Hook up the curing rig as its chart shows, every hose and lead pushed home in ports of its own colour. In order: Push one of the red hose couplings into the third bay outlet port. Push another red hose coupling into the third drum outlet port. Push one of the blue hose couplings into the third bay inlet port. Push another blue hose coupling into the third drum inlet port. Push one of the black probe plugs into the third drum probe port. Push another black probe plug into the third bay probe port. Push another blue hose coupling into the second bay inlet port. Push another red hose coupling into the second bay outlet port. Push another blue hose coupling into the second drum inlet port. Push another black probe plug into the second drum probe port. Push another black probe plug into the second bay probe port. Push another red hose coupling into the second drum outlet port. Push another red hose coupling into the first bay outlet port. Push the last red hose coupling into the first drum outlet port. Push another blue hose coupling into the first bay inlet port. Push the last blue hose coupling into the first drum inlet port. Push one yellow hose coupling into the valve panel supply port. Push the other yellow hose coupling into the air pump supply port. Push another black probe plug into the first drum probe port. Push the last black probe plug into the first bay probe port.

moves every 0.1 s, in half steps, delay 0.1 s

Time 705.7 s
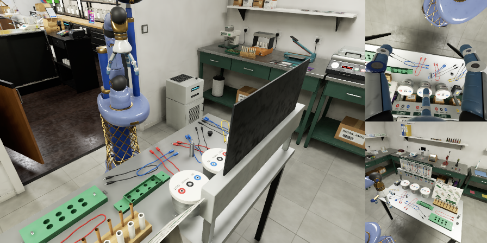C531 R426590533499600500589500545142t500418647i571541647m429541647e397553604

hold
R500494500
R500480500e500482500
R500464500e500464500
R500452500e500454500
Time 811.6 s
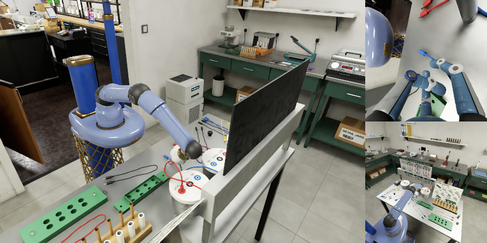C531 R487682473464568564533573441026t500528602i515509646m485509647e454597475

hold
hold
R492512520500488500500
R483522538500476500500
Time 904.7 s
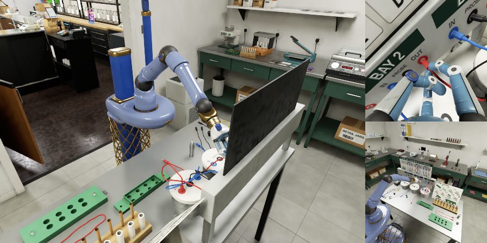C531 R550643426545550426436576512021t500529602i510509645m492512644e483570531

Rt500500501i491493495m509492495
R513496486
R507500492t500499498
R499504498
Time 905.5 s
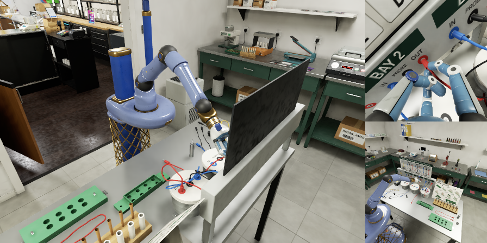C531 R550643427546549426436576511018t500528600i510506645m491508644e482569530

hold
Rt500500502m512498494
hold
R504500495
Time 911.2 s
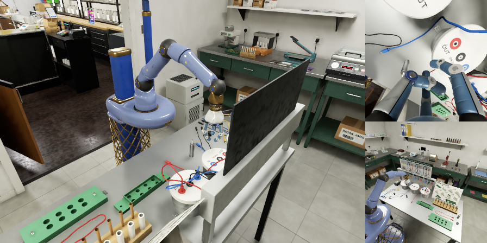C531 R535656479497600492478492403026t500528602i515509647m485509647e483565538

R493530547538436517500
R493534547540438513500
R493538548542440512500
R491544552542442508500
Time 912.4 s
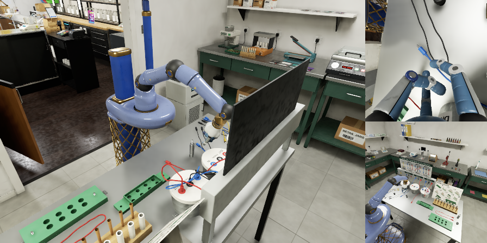C531 R530679504468588535560547435026t500528602i515509647m485509647e491585525

R500500500
hold
hold
hold
R500500500i501501500m499501500
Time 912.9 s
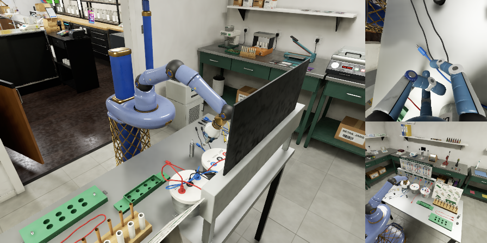C531 R530679504469588535559547435026t500528602i515509647m485509647e491585525

hold
hold
Ri501500500
hold
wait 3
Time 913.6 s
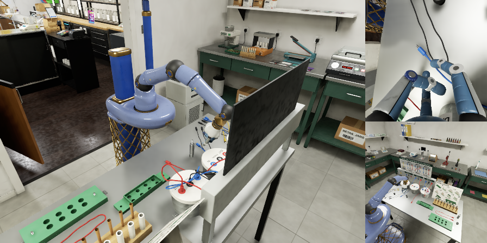C531 R531679504469588535559547434028t500528602i516509647m484510647e491585525

hold
R488510515500496500500
R477520530500494500500
R470524538500492500500e486478503
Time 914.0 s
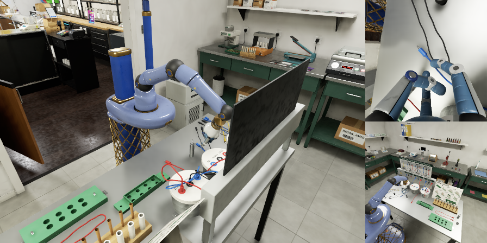C531 R528681507468588534561547436028t500528602i516509647m484510647e491583525

R470524538500492500500
R471524535500490500500
R473524534500492500500
R484524522500494500500
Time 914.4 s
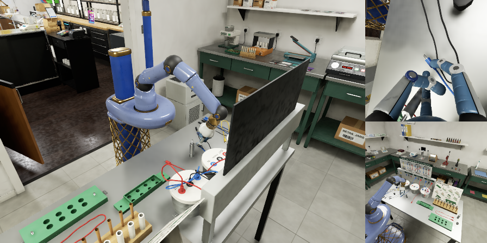C531 R522687515466588532565547440028t500528602i517509647m484510647e488580526

R495522507
R500520500
R500516500
hold
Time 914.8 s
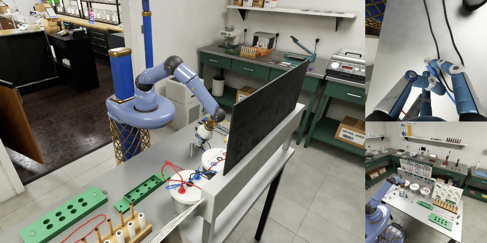C531 R522691516465588531566547441028t500528602i517509647m484510647e489581526

R500502500
R505500493i500501500m499501500
R511500486m498501500
R514500484
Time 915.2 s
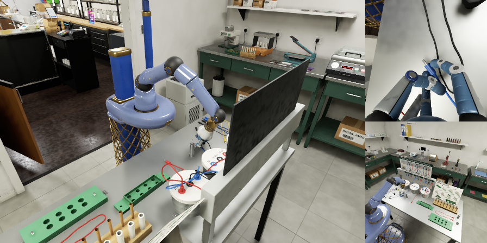C531 R522691515465588532565547441027t500528602i516509647m484509646e490582526

R514500484m498502500
R515500485m498502501
R516500487m500501501
R510500493m501500501
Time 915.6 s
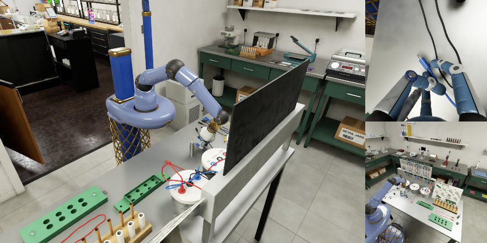C531 R526691511465588531565547441029t500528602i516510646m482510647e492586525

R503502496m502500501
R498502496m503501501
R495504498
R496506500m502503500
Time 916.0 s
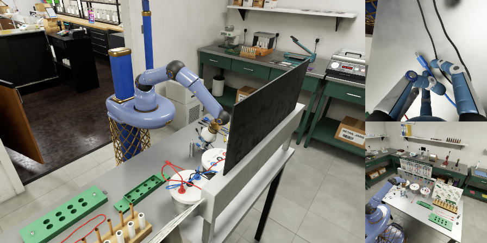C531 R526691511465588531565547441026t500528602i516509646m485508647e492586524

R498508501i501500501m499504500
R498508501m496505500
Ri502502502m494507501
R498506501i503505503m492508502
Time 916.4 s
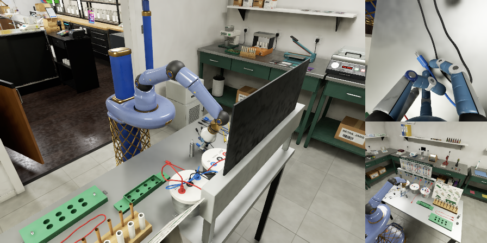C531 R526692511466589531566547440025t500528602i515507646m485508645e492586524

Ri505507503m490509503
Ri491499500m506499501
Ri484493491m513493495
hold
Rm508496496
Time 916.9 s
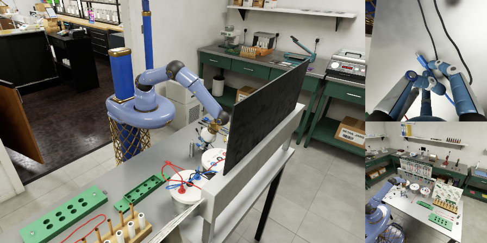C531 R525692511465588531565547441016t500528602i507504643m490506644e492587524

Ri492499495
Rm508499497
Rt500500499i492499496m509498497
Rt500500497i491499495m510497496
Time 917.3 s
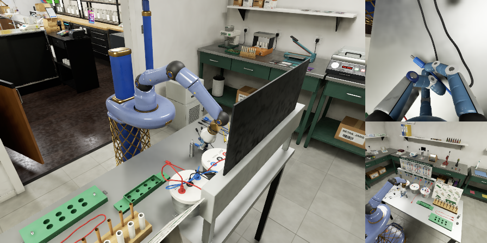C531 R525692511465588531565547441014t500528602i506502641m490504644e492587524

Rt500500498m510496496
Ri490499494
hold
hold
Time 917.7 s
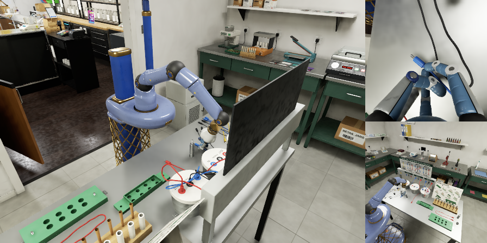C531 R525692511465588531565547441013t500528600i506501641m491503644e492587524

R500478500
R504452498499500498500
R507422492494500492500
R512400485485500485500
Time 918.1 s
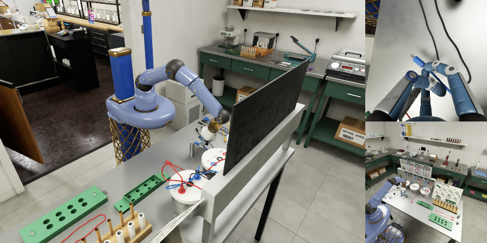C531 R526686510467589531566545440013t500528600i506501641m491503644e489581526

R519390479478500475500
R522392473474500471500
R526400467469502466500
R529408460467502463500
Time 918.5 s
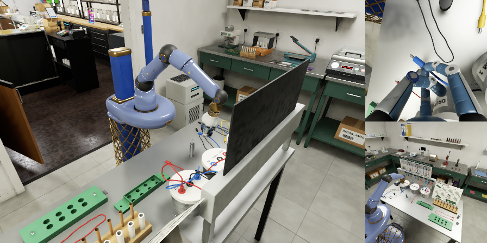C531 R530664505483597515572522434013t500528600i506501641m491503644e479563536

R526412455465500462500
R524418450464500460500
R520426443463500458500
R516432435463500458500
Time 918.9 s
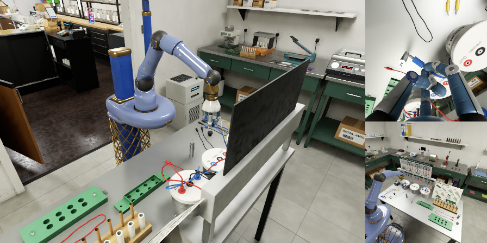C531 R536649496507599493573490433013t500528600i506501641m491503644e471554544

R510440427461500459500
R504450421461502459500
R495464412463500458500
R489476404463500458500t500500499
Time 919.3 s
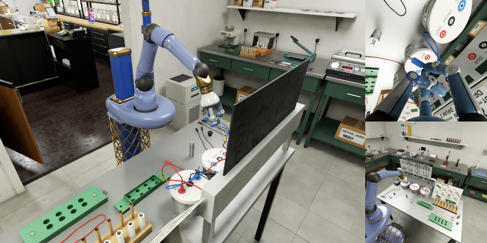C531 R539635478538586464563448442013t500528600i506501641m491503644e460548551

R479494398464500460500
R475510398465500462500i492498495m508498496
R470532398468502465500t500500501
R469552406470502468500e445562393
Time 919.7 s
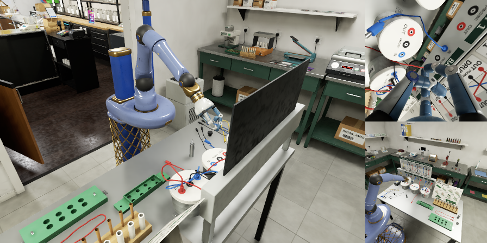C531 R536634457558561446545421459010t500528599i503501639m492501643e450553538

R476568431478500475500t500500502i492499495e462568405
R486574460486500482500t500500502e478564423
R493560481493500490500e491546448
R496540493
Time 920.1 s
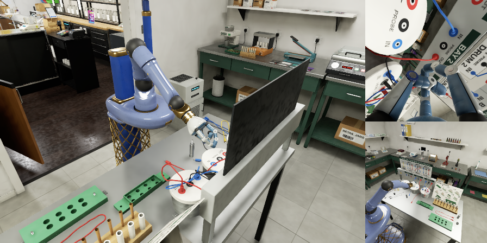C531 R532646445565545439533410470010t500528602i503500639m492501643e444565522

R499520498t500500498
R500512500
hold
hold
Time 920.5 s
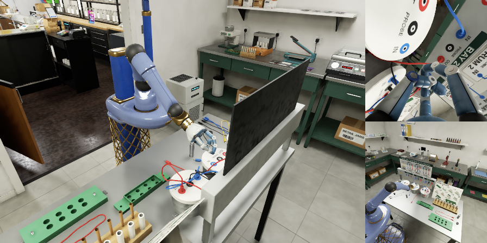C531 R532650444566543439532410470010t500528600i503500639m492501643e445566520

hold
R500500500t500500501i512508507m493507503
hold
Rt500500502i511507507
hold
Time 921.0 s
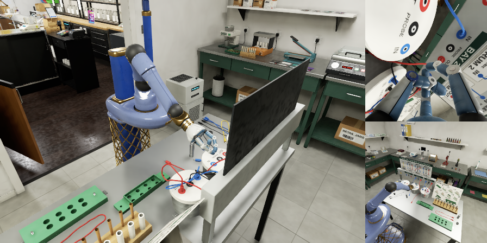C531 R532650444566544439532410470019t500528601i510505644m488506645e445567520

hold
Rt500500498
hold
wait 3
R490486512t500500501
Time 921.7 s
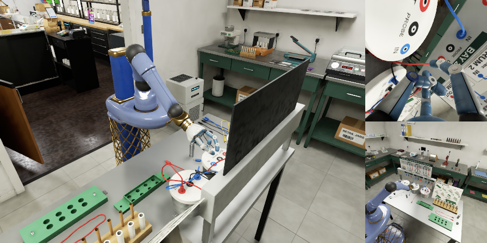C531 R532650444566544439532410470025t500528600i515508647m485508646e445567520

R482472527501498502500
R483462545509492518500t500500502
R491464556518484536500
R501474558525480548500
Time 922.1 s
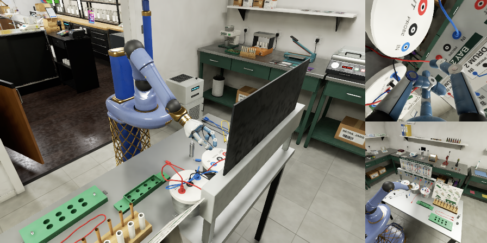C531 R529645451564551443540414468025t500528602i515508647m485508646e443558529

R510484554528476553500
R519492549531474556500
R520494544531476556500
R522498543531476556500
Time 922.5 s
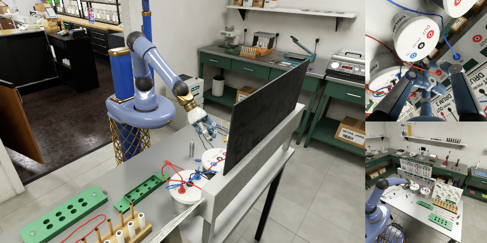C531 R530643462548581465572442463025t500528602i515508647m485508646e448556533

R525502544529474557500
R527508544529474557500
R531512547528476555500
R533516551524482546500
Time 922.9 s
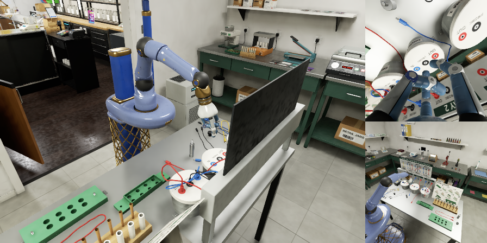C531 R534644470521597487592476469025t500528602i515508647m485508646e459562528

R533520551517488534500
R523518540509492518500
R516514526
R506508512501500502500
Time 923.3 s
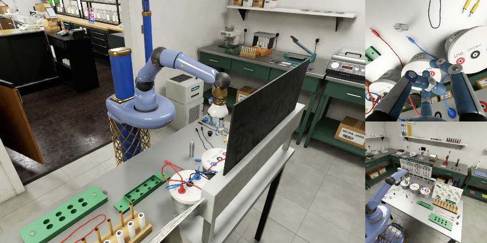C531 R540648481497600501597503478025t500528602i515508647m485508646e474571524

R504506507
hold
hold
R500500500
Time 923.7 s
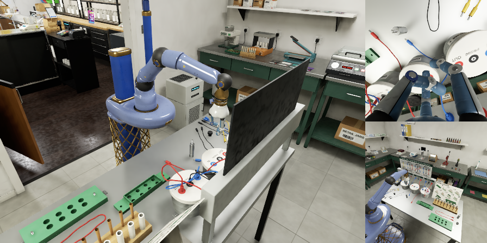C531 R540649482497600501597504477025t500528602i515508647m485508646e475571525

hold
hold
hold
R504502516
R505510531498502501500
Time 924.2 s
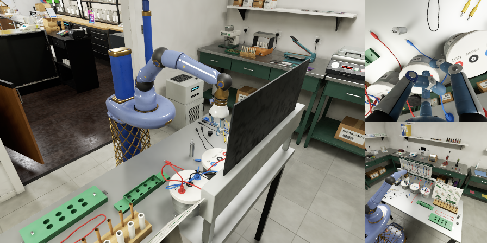C531 R541649482497600501597503477025t500528602i515508647m485508646e475571525

R500530536490510503500
R494552528478522505500
R490560516470532507500
R488556508463536508500
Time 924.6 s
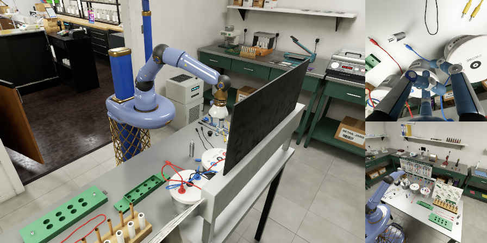C531 R540657488494599491594503467025t500528602i515508647m485508646e477566531

R489550501462538509500
R489550497460540509500e550510531
R487552493460540509500
R486554489463538510500
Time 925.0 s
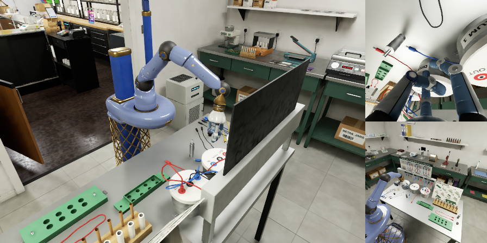C531 R537667488481593468582497442025t500528602i515508647m485508646e487568537

R486554487471530508500
R485554483480520506500
R487540484488510504500
R490524489
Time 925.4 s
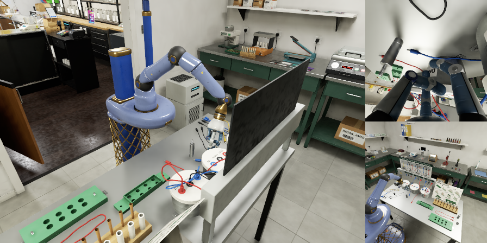C531 R534678484470585457570489429025t500528602i515508647m485508646e495574538

R495512496
R496506497
R499502498
hold
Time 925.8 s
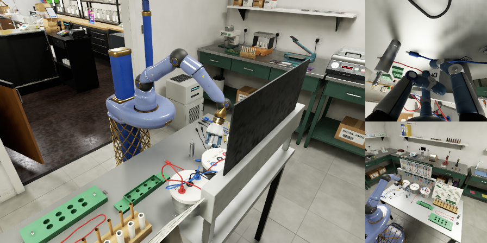C531 R533681483469584456569488429025t500528602i515508647m485508646e496575538

hold
R500500500
hold
hold
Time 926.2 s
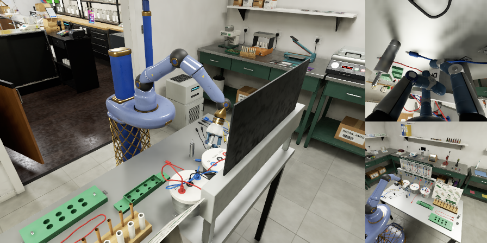C531 R533681483469584456569488429025t500528602i515508647m485508646e496575538

R496512493
R490526485
R488534481
R486532482
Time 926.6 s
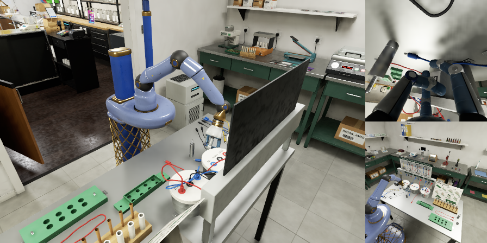C531 R531685481469584456569488429025t500528602i515508647m485508646e496578536

R490526485
R492522488
R494516492
R495510494
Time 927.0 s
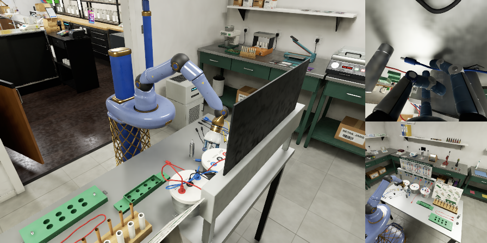C531 R530690478469584456569488429025t500528602i515508647m485508646e497581534

R495506496
hold
hold
Ri501501500
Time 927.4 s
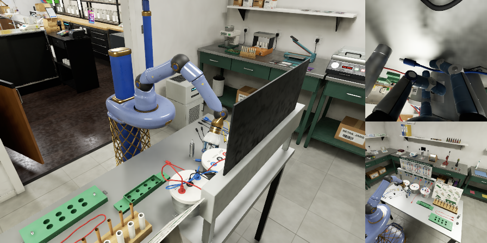C531 R529691478469584456570488429025t500528602i514508647m485508646e497581534

hold
Ri502501500
Rm508496499
Ri492495500m514492493
Ri486492493m515492492
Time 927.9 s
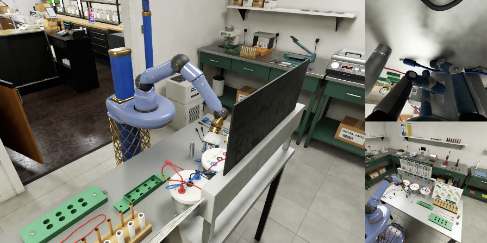C531 R529691478469584456570488429020t500528602i514508646m492505645e497581534

Rm512493492
hold
hold
Rt500500499
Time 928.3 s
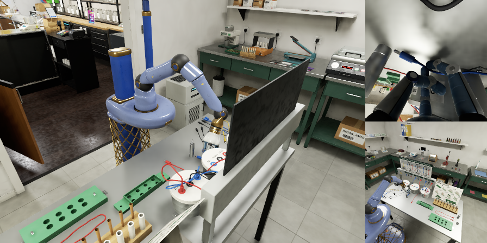C531 R529691478469584456570488429013t500528601i510502644m496499641e497581534

Rt500500498
R500500500
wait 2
R508496503t500500501
R517492507
R528486515504500498500t500500502
